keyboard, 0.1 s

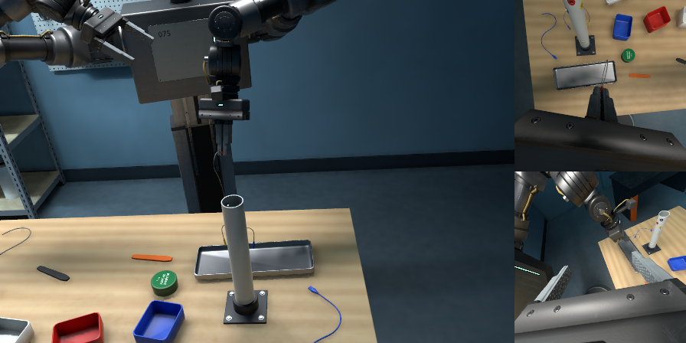R -308 294 1077, 81 57 -11, -21 11 -97, 110. L -120 510 938, -10 92 -39, -94 4 34, 3. Camera 808, -4 52 85, 100 8 0

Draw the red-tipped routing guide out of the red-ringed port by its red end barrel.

L> a9 f9 s8 e4 l1 x3
